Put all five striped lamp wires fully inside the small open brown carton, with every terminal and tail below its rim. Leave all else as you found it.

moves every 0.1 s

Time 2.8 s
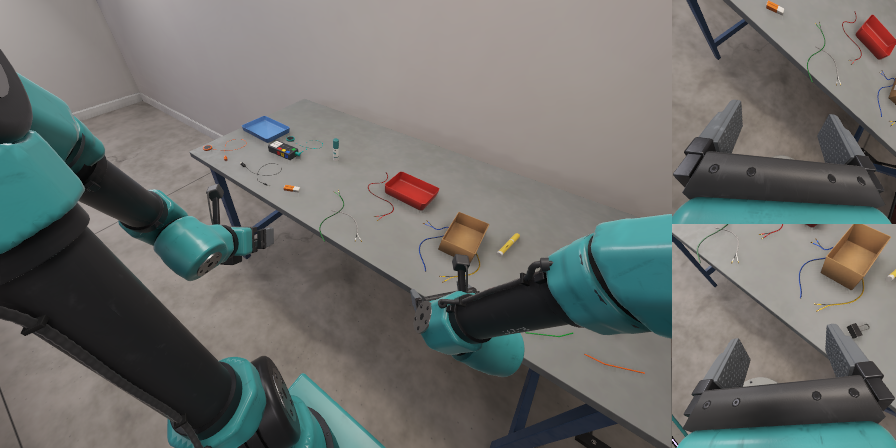C546 R554643335496560580598487514094 L449626363519564575598488486094

R500500500500500500460
R507502506500504501460
R517504514499511502460
R525506520499516502460
R528507523499519503460
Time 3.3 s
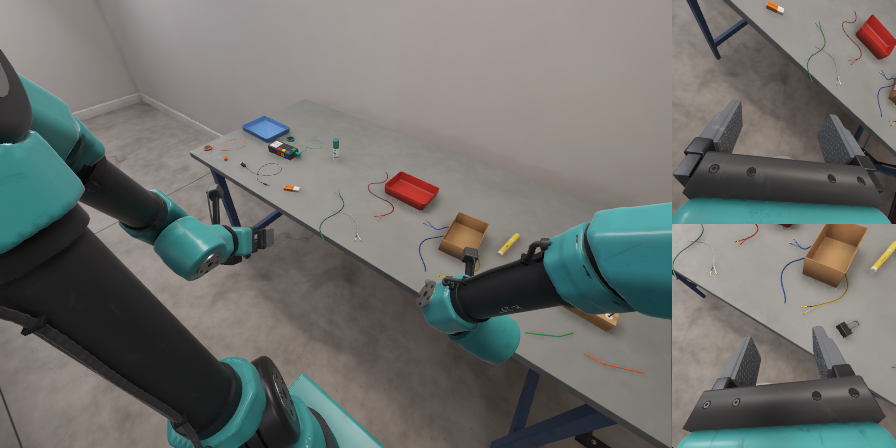C546 R560645340506561579599489501065 L449626363519564575598488486094

R530508524499520503460
R530507524499520503466
R530507523498519503500
R530507523498519503500
R530508523499520503500
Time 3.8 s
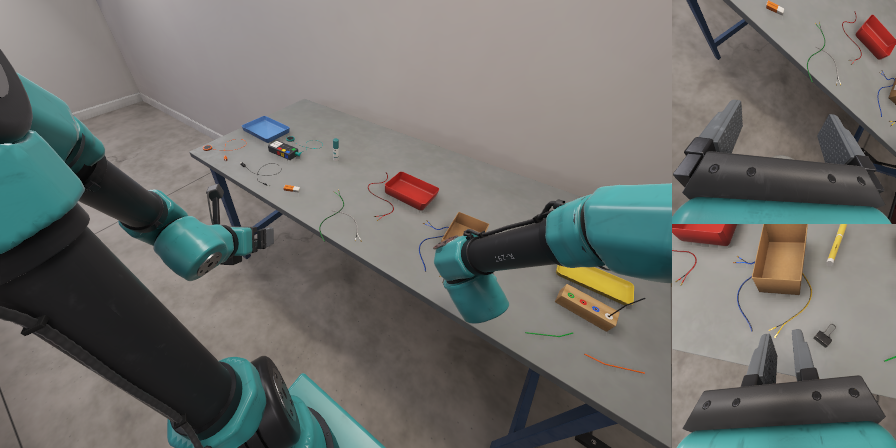C546 R577649353530564571594495465022 L449626363519564575598488486094

R529508523499520502500
R529508522498519503500
R529507522499519503500
R530508523499520503500
R528508522498519503500
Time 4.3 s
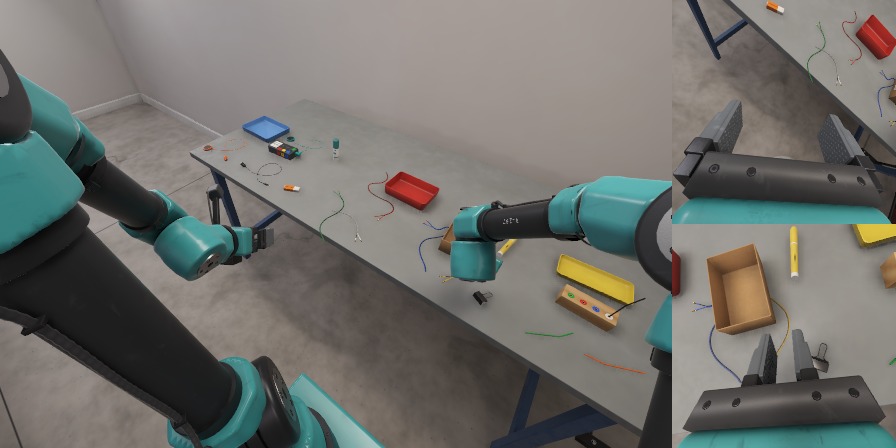C546 R594653367551568552572499431022 L449626363519564575598488486094

R528508521499518503500
R525507520499517502500
R517505514499512502500
R507502505500505501500
R502500501
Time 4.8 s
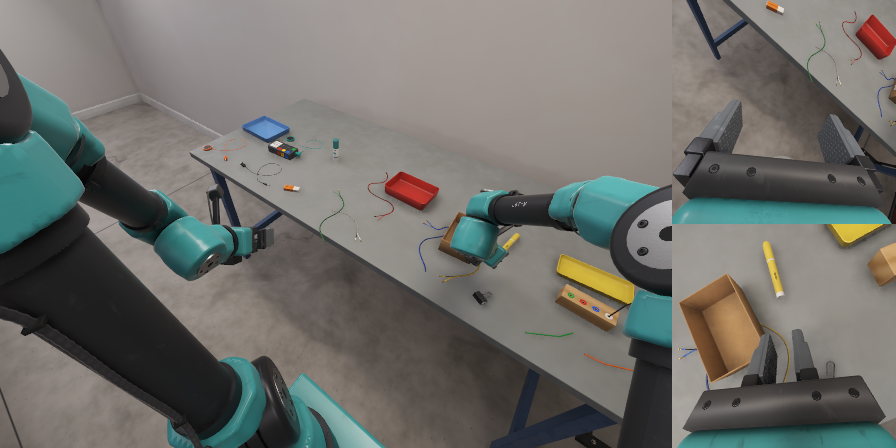C546 R603656374559571539556500417022 L449626363519564575598488486094

hold
R500500500500500500500
R501508501
R503520503
R504528504
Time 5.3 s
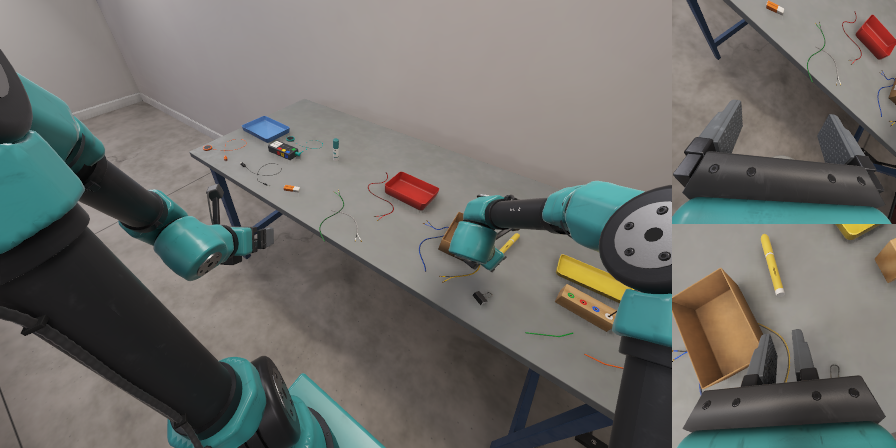C546 R604661375558571539556500417022 L449626363519564575598488486094

R504528504
R503525503
R501520501
R500514500
R499511500
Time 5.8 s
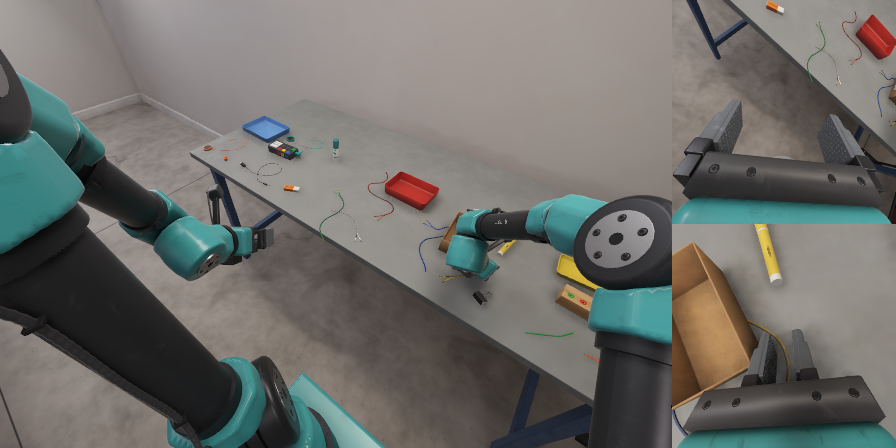C546 R605673376558571539556500417022 L449626363519564575598488486094

R500507500
R500502500
hold
hold
R500503500
hold
R500504500
hold
hold
R500505500
R500506500
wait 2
R500503500499500500484
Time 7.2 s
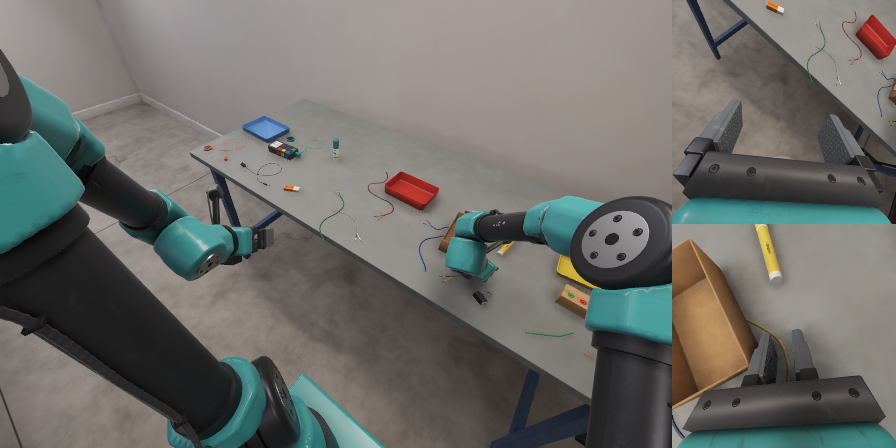C546 R605673376559571540556500417022 L449626363519564575598488486094

R500501500
R500500500
hold
hold
hold
R501497500
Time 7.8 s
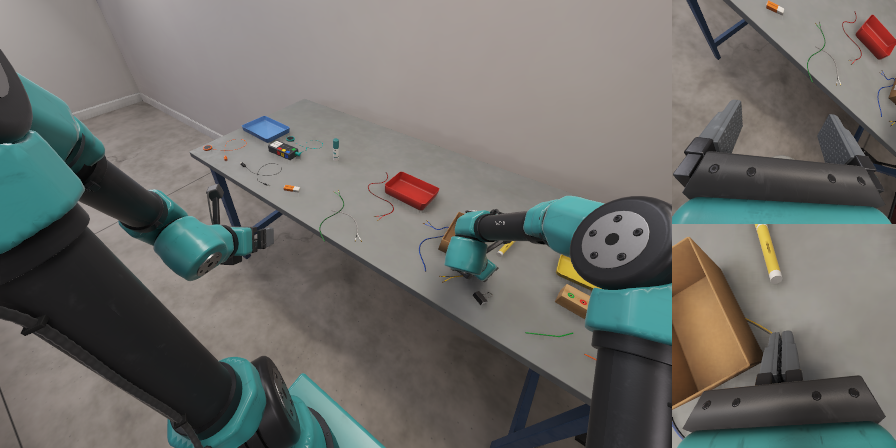C546 R605673376559571539556500417002 L449626363519564575598488486094

R501493500
R500486500
R499480501
R499472503
R500465504
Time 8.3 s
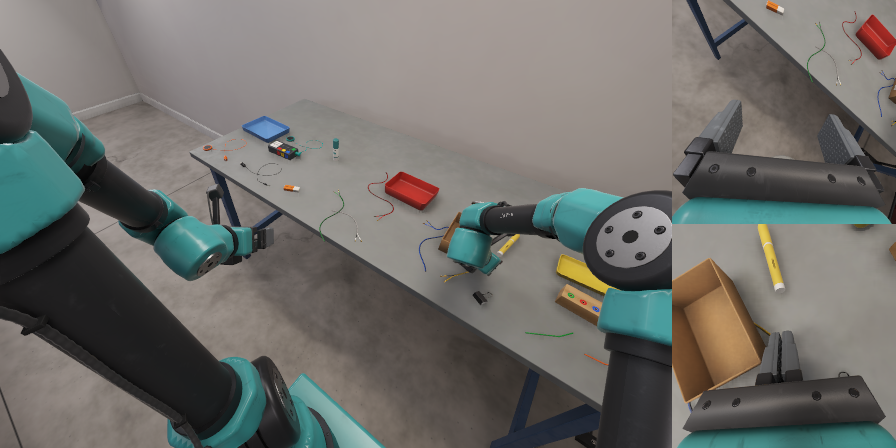C546 R605664376559571539556500417002 L449626363519564575598488486094

R500462505
R500465505
R500479503
R500493501
hold
